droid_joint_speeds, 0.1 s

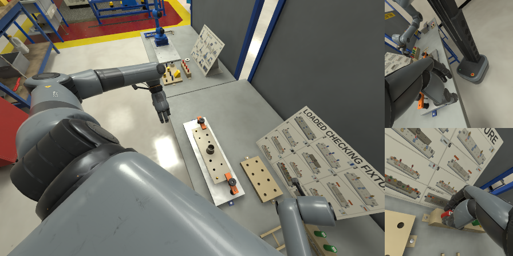R joints -20 27 -24 119 -21 -85 84, 390 -318 81, -1 0 -100, 56 -83 0, 13, tips 17 30 124, 25 60 125, 6 60 125, -13 40 66. L joints 16 79 -32 92 114 -87 -114, 401 430 144, 0 1 -100, 50 87 1, 42, tips 17 -17 124, 26 -76 125, 6 -76 124, -13 -40 66. Torso joints 837. Base. Camera 109 39 729, 46 31 -83, 56 -83 0

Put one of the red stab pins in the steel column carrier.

[0.00, 0.00, 0.00, 0.00, 0.00, 0.00, 0.00, 1.00, 0.000, 0.013, -0.010, -0.010, -0.010, -0.011, 0.000, -0.009, -0.011, 0.000, 0.000, -0.010, 0.00, 0.00, 0.00, 0.00, 0.00, 0.00, 0.00, 0.56, 0.000, 0.000, 0.000, 0.000, 0.000, 0.000, 0.000, 0.000, 0.000, 0.000, 0.000, 0.000, 0.000, 0.000, 0.000, 0.00]
